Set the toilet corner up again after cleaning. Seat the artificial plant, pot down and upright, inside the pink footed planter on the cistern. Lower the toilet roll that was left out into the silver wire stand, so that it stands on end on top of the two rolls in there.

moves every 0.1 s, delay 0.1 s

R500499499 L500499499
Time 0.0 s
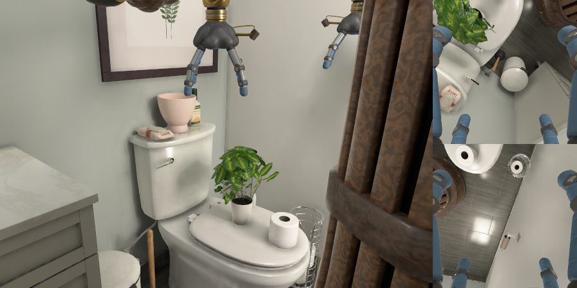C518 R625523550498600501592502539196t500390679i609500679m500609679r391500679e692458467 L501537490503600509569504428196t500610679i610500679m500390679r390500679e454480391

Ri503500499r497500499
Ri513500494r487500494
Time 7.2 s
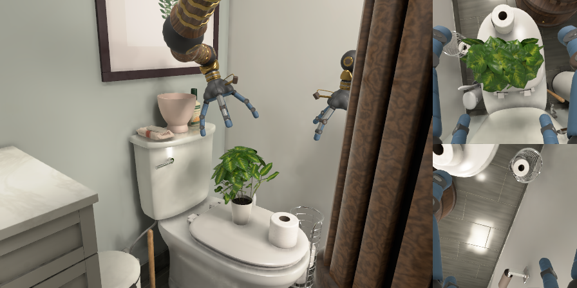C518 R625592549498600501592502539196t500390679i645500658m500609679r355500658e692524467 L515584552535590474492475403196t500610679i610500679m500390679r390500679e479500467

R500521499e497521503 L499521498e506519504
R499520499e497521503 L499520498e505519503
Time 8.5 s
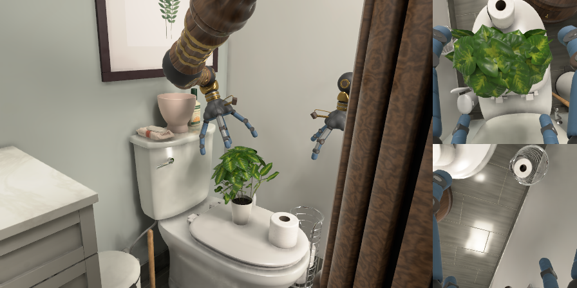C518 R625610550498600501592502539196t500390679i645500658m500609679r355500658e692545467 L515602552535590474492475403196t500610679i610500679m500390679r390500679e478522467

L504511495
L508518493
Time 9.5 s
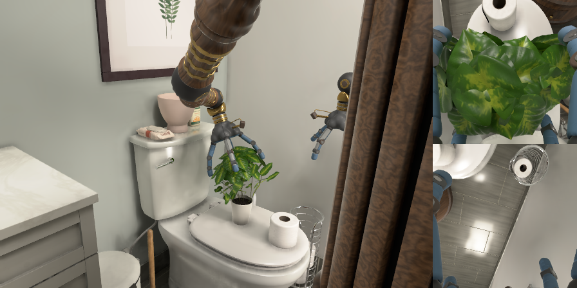C518 R625610550498600501592502539196t500390679i645500658m500609679r355500658e692545467 L524624546535590474492475403196t500610679i610500679m500390679r390500679e485532464

L503508496
L502504497
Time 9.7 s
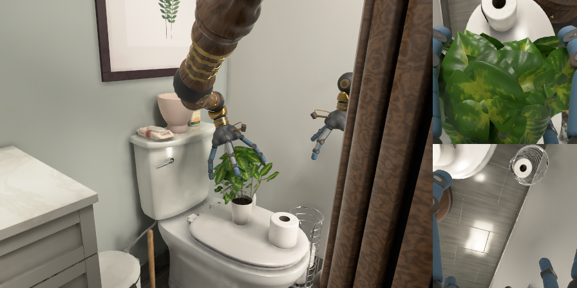C518 R625610550498600501592502539196t500390679i645500658m500609679r355500658e692545467 L525627545535590474492475403196t500610679i610500679m500390679r390500679e486533463

hold
hold
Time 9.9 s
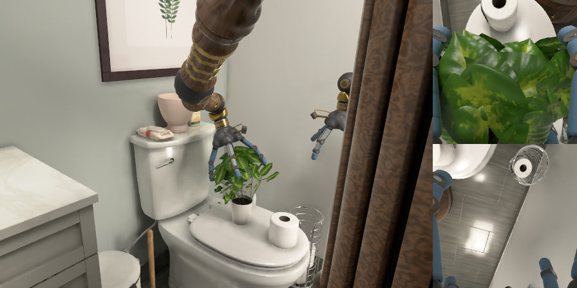C518 R625610550498600501592502539196t500390679i645500658m500609679r355500658e692545467 L525628545535590474492475403196t500610679i610500679m500390679r390500679e487533463

Lt500495500m500505500r505500500
hold
Lt500495500m500505500r502500500
Lt500500501i494500502m500502501r503500501
Lt500497502i488500504m500507503r509500503
Lt500493503i482500505m500513504r516500505
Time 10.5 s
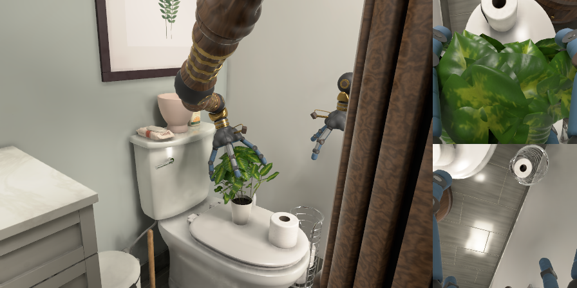C518 R625610550498600501592502539196t500390679i645500658m500609679r355500658e692545467 L525628544535590474492475403192t500606679i609500679m500395679r394500679e487534463

Lt500490503i486500504m500514504
Li490499503r511499503
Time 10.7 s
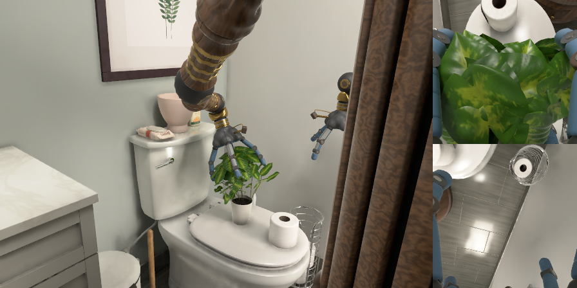C518 R625610550498600501592502539196t500390679i645500658m500609679r355500658e692545467 L525628545535590474492475403189t500605680i603501681m500397680r397501680e487533463

Li493498502
Lr510499503
Lm499512503
L500498498t500492502
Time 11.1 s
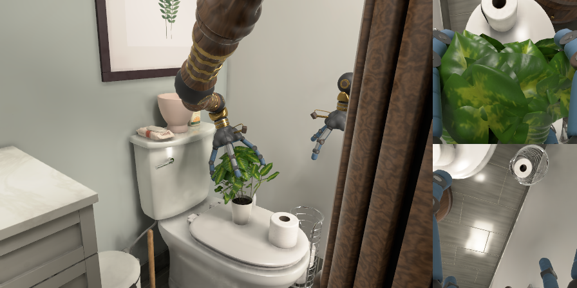C518 R625610550498600501592502539196t500390679i645500658m500609679r355500658e692545467 L525628545535590474492475403188t500605680i602501681m501397680r398500680e487533463

L499493498e498495502
L499487498
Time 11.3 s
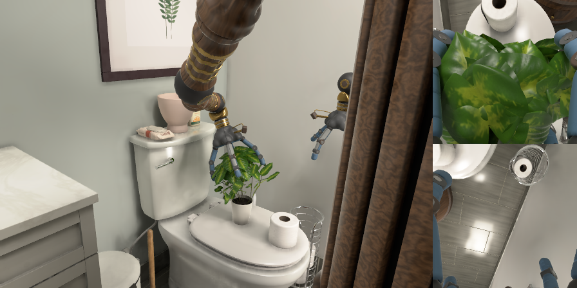C518 R625610550498600501592502539196t500390679i645500658m500609679r355500658e692545467 L525628544535590474492475403187t500604680i602501681m501398680r398500680e487533463

L499480499m498511504r511500503
L500480499
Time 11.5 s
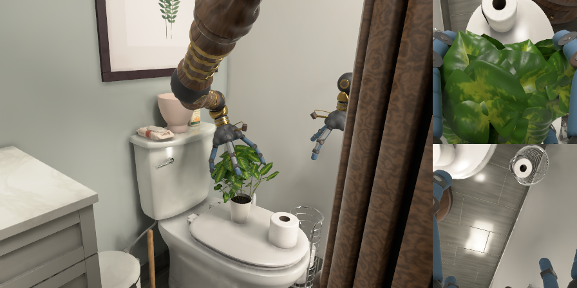C518 R625611550498600501592502539196t500390679i645500658m500609679r355500658e692545467 L525625544535590474493475403185t500602680i600501682m501398680r398500680e484533463

R500499498 L500484499
L499490498i497497501m497512503
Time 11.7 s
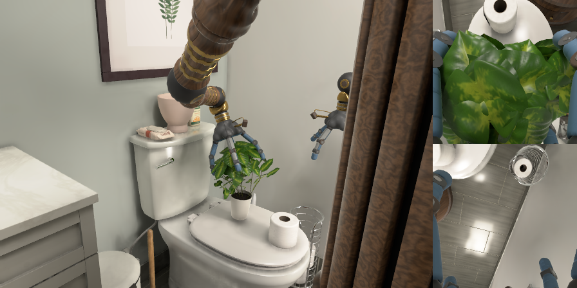C518 R625610550498600501592502539196t500390679i645500658m500609679r355500658e692545467 L525621544535590474493475403186t500603680i600501682m501397680r398501680e482533462

hold
hold
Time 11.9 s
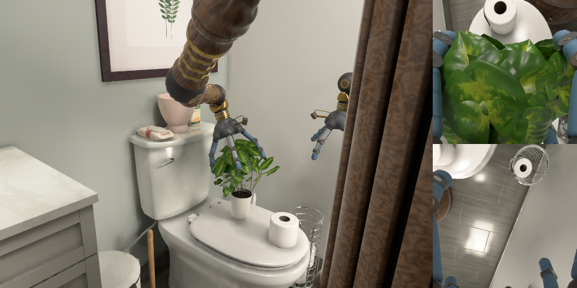C518 R625610549498600501592502539196t500390679i645500658m500609679r355500658e692545467 L525619544535590474492475403186t500603680i600501682m500397680r398501680e481532462

L500498499
hold
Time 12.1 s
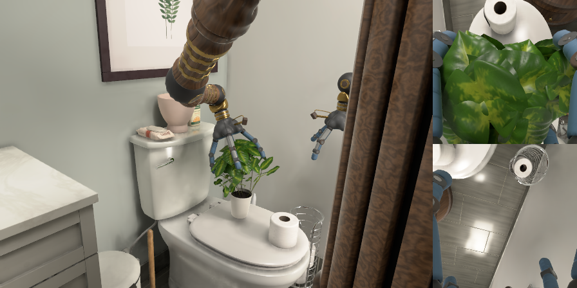C518 R625611549498600501592502539196t500390679i645500658m500609679r355500658e692545467 L525619544535590474492475403186t500603680i600501682m500398680r398501680e481532462

hold
Lt499492502i494497502m497515504r514499504
Lt499489502i490497502m496519504r518499504
Lm496520504r519499504
Li490497502
Lr518498504
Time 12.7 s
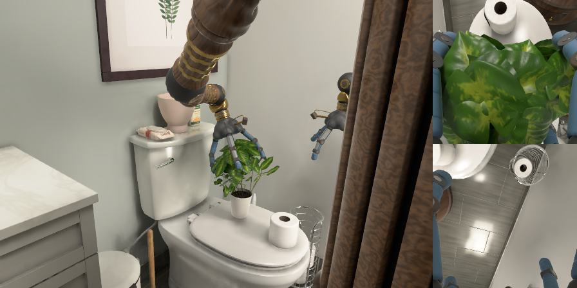C518 R625611549498600501592502539196t500390679i645500658m500609679r355500658e692545467 L525619544535590474492475403183t500601680i598501682m499399680r399501680e481532462

Lt499490503i492497502
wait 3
L499498499
hold
hold
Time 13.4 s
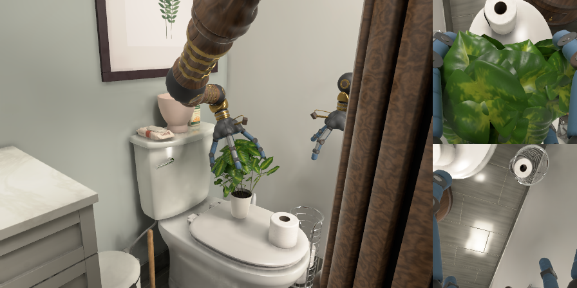C518 R625611549498600501592502539196t500390679i645500658m500609679r355500658e692545467 L525619545535590474492475403183t500602681i598501682m499400680r400501680e481532462

Lt499489503i493497502
Lt499489503m496519505
Rt500506500m500495500 L500496499501501500500t499489503i494497502
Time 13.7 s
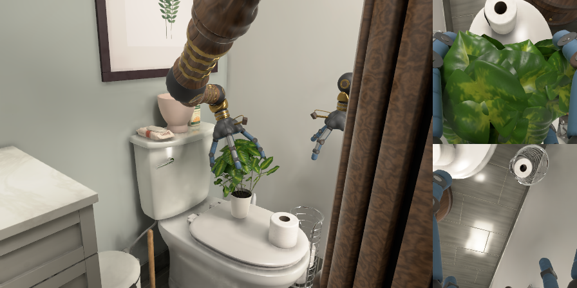C518 R625611549498600501592502539196t500390679i645500658m500609679r355500658e692545467 L525619545535590474492475403183t500602681i599501682m499400680r400501680e481532462

Rt500511500m500489500 L500492499500503500500t499489503
Rt500512500m500489500 L500489499500507500500t499489502
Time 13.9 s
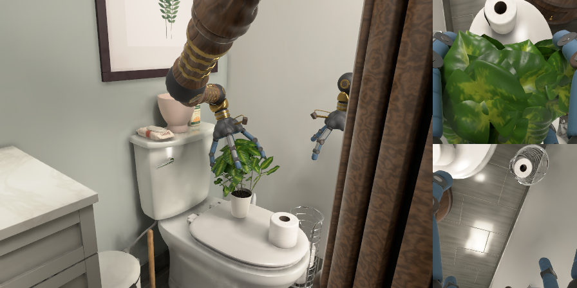C518 R625611549498600501592502539194t500394679i645500658m500607679r355500658e692545467 L525619545534590474491476403184t500602681i599501682m499399680r400501680e481532462

Rt500509500m500489500 L500487499500512500500t499489502
Rt500506500m500489500 L500487499500515500500t499489502
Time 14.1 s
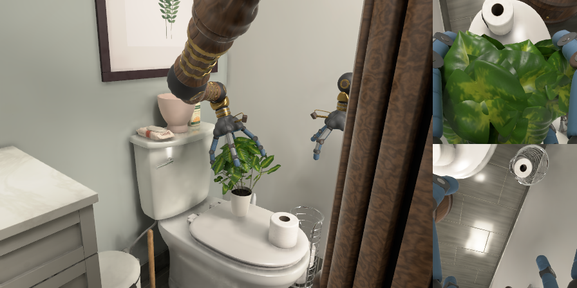C518 R625611549498600501592502539177t500402679i645500658m500598679r355500658e692545467 L525617545533590472485476404184t500602681i599501682m499399680r400501680e482531463

Rt500505500m500489500 L500485499500517500500t499489502
Rt500505500m500489500 L500483499500518500500t498490502
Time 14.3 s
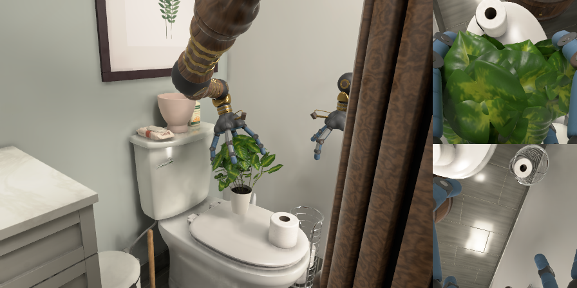C518 R625611549498600501592502539167t500406679i645500658m500592679r355500658e692545467 L525614545529590468474476407184t500601681i599501682m499399680r400501680e484528466

Rt500507500m500489500 L500481499500519500500t498490502r518497504
Rt500507500m500489500 L500480499499519500500t498490502i494497501
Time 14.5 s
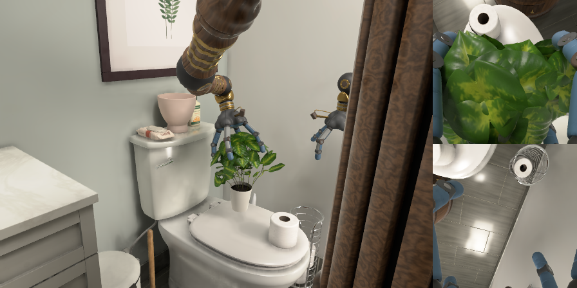C518 R625611549498600501592502539157t500409679i645500658m500586679r355500658e692545467 L525610545524590464461476411183t500601680i599501682m499399680r400501680e487525468

Rt500508500m500489500 L500479499499519500500t498490502
Rt500508500m500489500 L501478498500519500500t498490502
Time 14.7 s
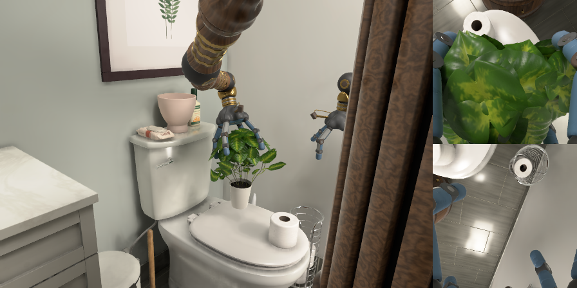C518 R625611549498600501592502539146t500414679i645500658m500579679r355500658e692545467 L525606545519590461448475418183t500601680i599501682m499398680r400501680e491521471

Rt500508500m500489500 L500477498500518500500t498490503m496521505
Rt500508500m500488500 L500476498500518500500t498490503e513481512
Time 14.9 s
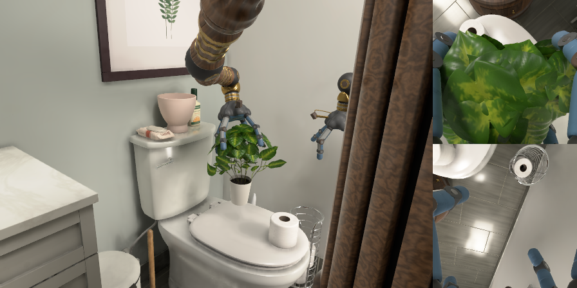C518 R625611549498600501592502539134t500419679i645500658m500573679r355500658e692545467 L525602545513590459437475427183t500601680i599501682m499398680r400501680e493518473

Rt500508500m500488500 L500475499500519500500t498490503e512480511
Rt500508500m500488500 L499474499499519500500t498490503
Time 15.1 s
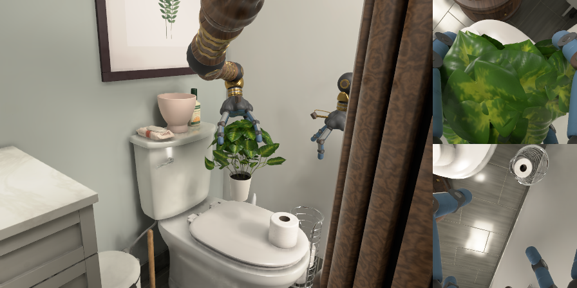C518 R625610549498600501592502539123t500424679i645500658m500566679r355500658e692545467 L525597545507590457427475436184t500602681i599501682m499398680r400501680e494515475

Rt500509500m500487500 L499473499499518500500t498489503
Rt500511500m500487500 L499472499500518500500t498489502
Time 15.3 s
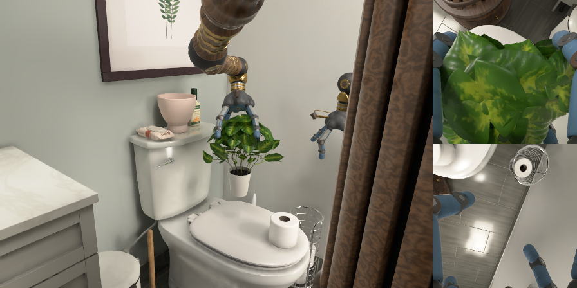C518 R625611549498600501592502539111t500429679i645500658m500559679r355500658e692545467 L524592545501590456419475448184t500602681i599501682m499399680r400501680e495512476

Rt500512500m500487500 L499471498500519500500t498489502i495497501
Rt500512500m500487500 L499470499499519500500t498489502
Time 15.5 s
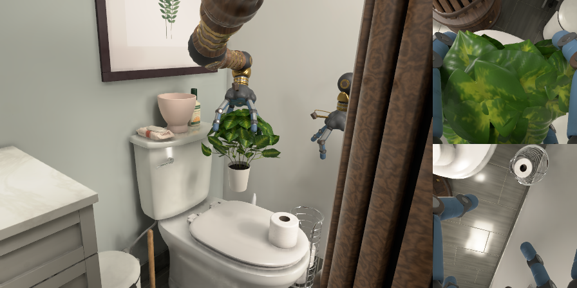C518 R625611549498600501592502539096t500435679i645500658m500551679r355500658e692545467 L524586545495590457412475460184t500602681i599501682m499398680r400501680e494509477

Rt500513500m500487500 L499469500499518500500t498490503e506481506
Rt500513500m500494500 L499468500500518500500t498490503e501475507
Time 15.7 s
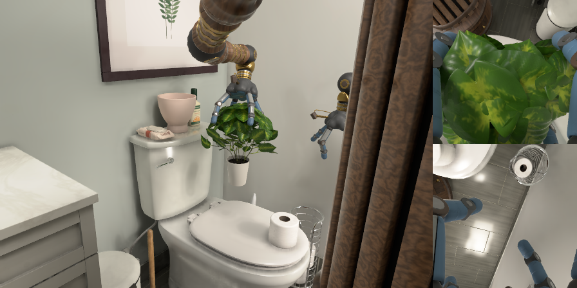C518 R625610549498600501592502539081t500443679i645500658m500544679r355500658e692545467 L524580546488590458407475473184t500601680i599501682m499398680r400501680e494506478

Rt500513499m500494499 L498467500500518500500t498490503e498470506
Rt500513499 L496466500499518500500t498489502e500464507
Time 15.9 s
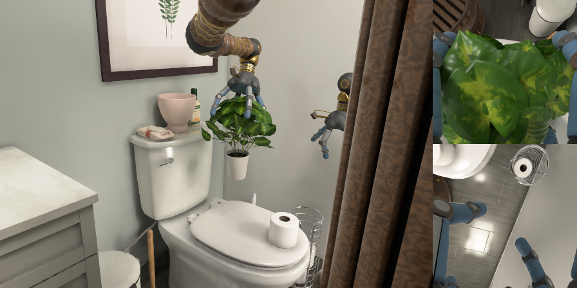C518 R625611549498600501592502539068t500451679i645500658m500539679r355500658e692545467 L524573546482590460404475486184t500602681i599501682m500398680r400501680e493501479

Rt500503499m500494498 L496466500499518500500t498489502e500463506
Rt500508497i496500503m500484494r504500503 L497464501500519500500t498489502e499461504
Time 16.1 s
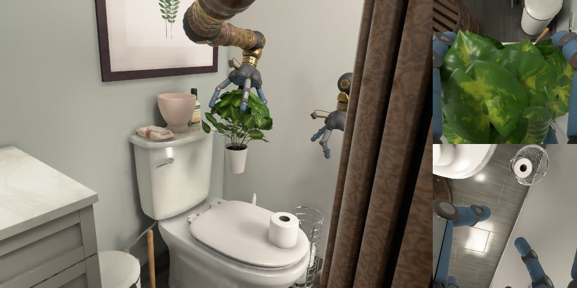C518 R625611549498600501592502539058t500459678i645500658m500537679r355500658e692545467 L522566547477590463403475500184t500602681i599501682m500398680r400501680e491494480

Rt500503500i501500499m500500501r499500499 L497464501500519500500t498490503e500460503
Rt500502501i501500499m500504502r499500499e497500502 L495463501500518500500t498490503e502458503
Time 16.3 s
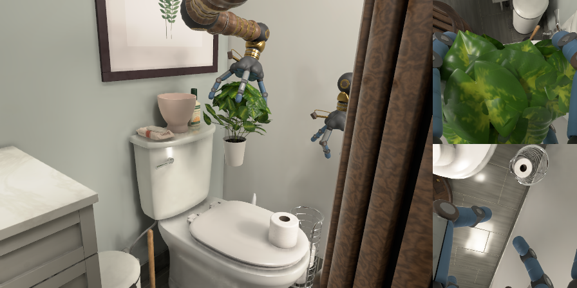C518 R625610549498600501592502539049t500461677i644500660m500529676r356500660e692545467 L522559547471590467404475514184t500601680i599501682m500398680r400501680e489485481

Rt500501502 L494463501499518500500t498490503e503459501
Rm500504501 L493462503500518500500t498489502i496497501e502461499
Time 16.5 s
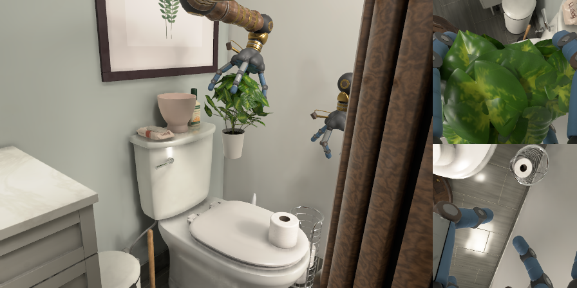C518 R625611549498600501592502539053t500462678i645500658m500534679r355500658e692545467 L521551548467590471407474528184t500602681i599501682m500398680r400501680e488475481

L493462503500518500500t498489502e502464498
L492461503500518500500t498490502e500469497
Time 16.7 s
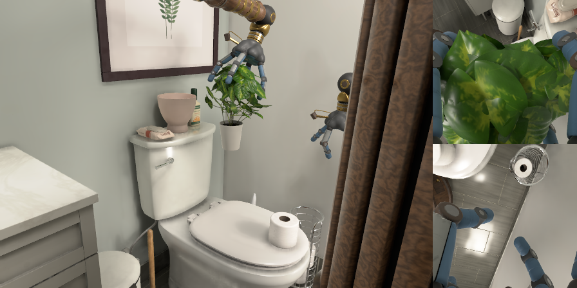C518 R625611549498600501592502539053t500463679i645500658m500536679r355500658e692545467 L519543549463590476412474540184t500602681i599501682m500398680r400501680e487466480

L491461504499518500500t498490503e499474495
L489461505500518500500t498490503m495522505
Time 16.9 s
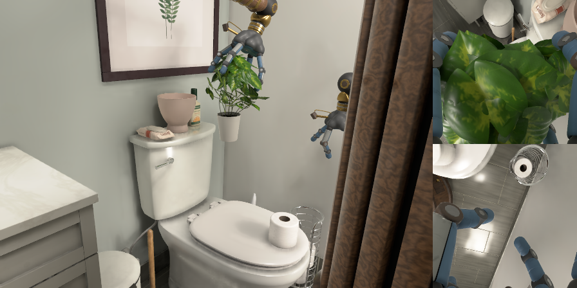C518 R625610549498600501592502539053t500463679i646500658m500536679r354500658e692545467 L517535551460590481419474553184t500602681i599501682m500398680r400501680e486458479

L488462506500518500500t498490503
L487462507500518501500t498490502r518497504
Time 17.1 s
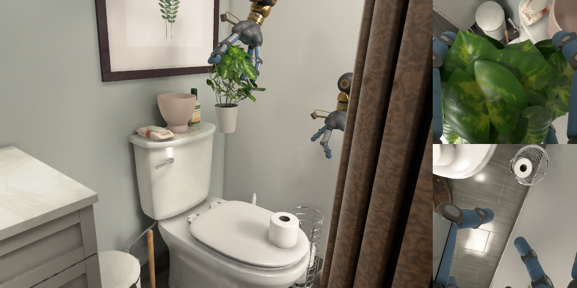C518 R625611549498600501592502539053t500463679i646500658m500536679r354500658e692545467 L515527552458590487427475563184t500602681i599501682m500399680r400501680e484452477

L485462508500518501500t498489502e495479492
L482463509500518500500t498489502e493480491
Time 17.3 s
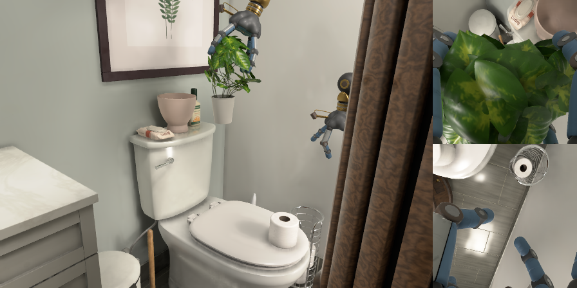C518 R625611549498600501592502539053t500463679i646500658m500536679r354500658e692545467 L512519555456589493437474573184t500602681i599501682m500399680r400501680e482448476

L480463511500518500500t498490502e493482491
L476466514500519500500t498490502e491487491
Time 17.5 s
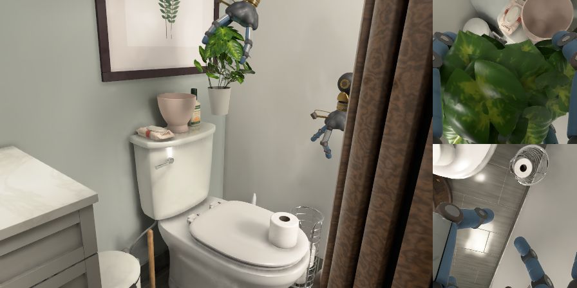C518 R625611549498600501592502539053t500463679i646500658m500536679r354500658e692545467 L508511558455589499448475581183t500601681i599501682m500399680r400501680e479443473

L473468516501519501500t498490503e489492492
L468471519501518501500t498490503
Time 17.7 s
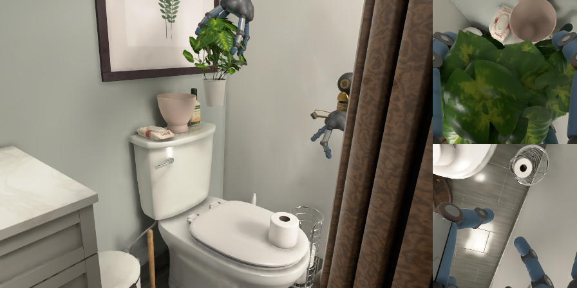C518 R625611549498600501592502539053t500463679i646500658m500536679r354500658e692545467 L503504562456589506460475588183t500601680i599501682m500399680r400501680e477439471

L464475522500518500500t498490503
L459480525501517500500t498490502
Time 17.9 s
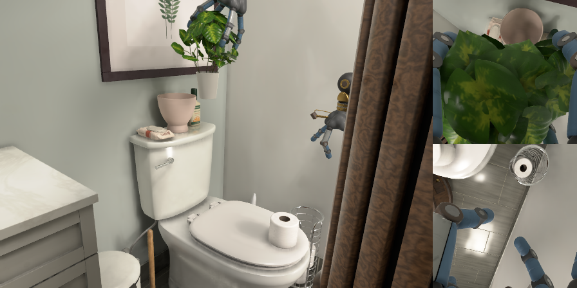C518 R625611549498600501592502539053t500463679i646500658m500536679r354500658e692545467 L496498567457589512473475593184t500602681i599501682m500399680r400501680e474437469

L456487527501515501500t498490502
L456494528501511501500t498490502e502509505
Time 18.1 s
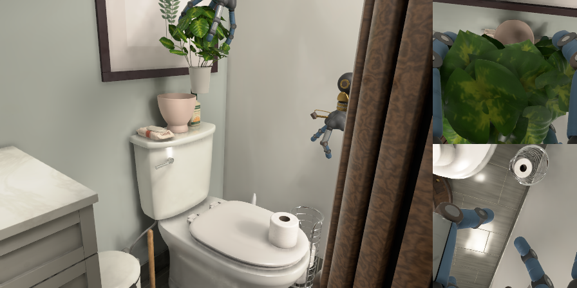C518 R625611549498600501592502539053t500463679i646500658m500536679r354500658e692545467 L488495574459589517485475596184t500602681i599501682m500399680r400501680e471437468

L459499528t498490502e511513510
L465504525501502501500t498490502e515517512
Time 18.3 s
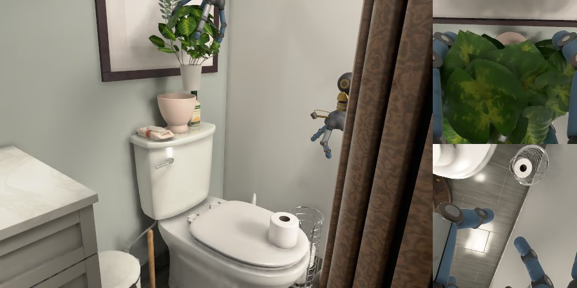C518 R625610549498600501592502539053t500463679i646500658m500536679r354500658e692545467 L479494581460589520492475596184t500602681i599501682m500399680r400501680e470438468

L473512518t498490502e514519512
L482515511t498490502
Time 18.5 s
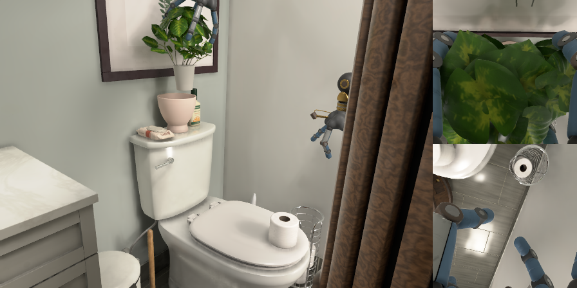C518 R625611549498600501592502539053t500463679i646500658m500536679r354500658e692545467 L472495587460589520493475597183t500602680i599501681m500399680r400501680e473441470

L491513505t498490503
L497508500t498490503
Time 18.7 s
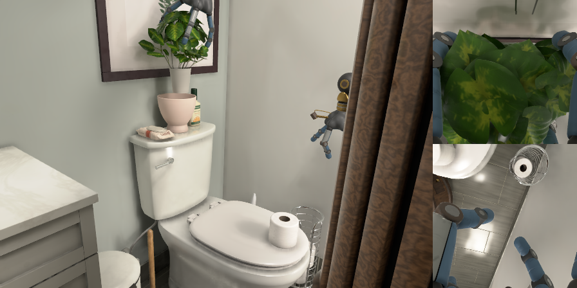C518 R625611549498600501592502539053t500463679i646500658m500536679r354500658e692545467 L468499590460589520493475597183t500602680i599501682m500399680r400501680e475445472

L499504498501500500500t498490503
Lt498490502
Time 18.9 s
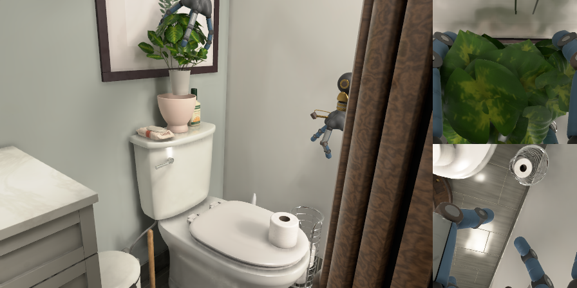C518 R625611549498600501592502539053t500463679i646500658m500536679r354500658e692545467 L468501590460589520493475596184t500602681i599501682m500399680r400501680e475446472

L500498498501500500500t498490502
Lt498490502
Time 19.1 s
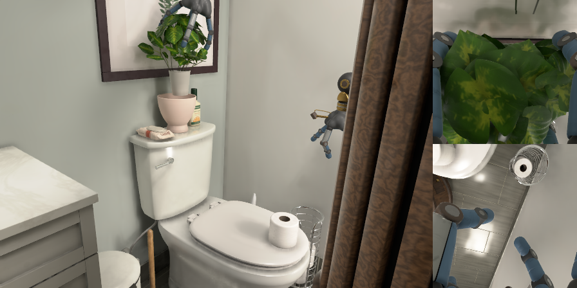C518 R625610549498600501592502539053t500463679i646500658m500536679r354500658e692545467 L468501590460589521493474596184t500602681i599501682m500399680r400501680e474446472

Lt498490502
L500499497t498490502
Lt498490502
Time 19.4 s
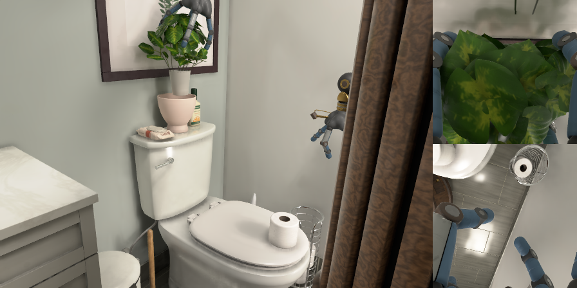C518 R625611549498600501592502539053t500463679i646500658m500536679r354500658e692545467 L468501590460589521493474596184t500602681i599501682m500399680r400501680e474446472

R499498498 Lt498490503
Lt498490503
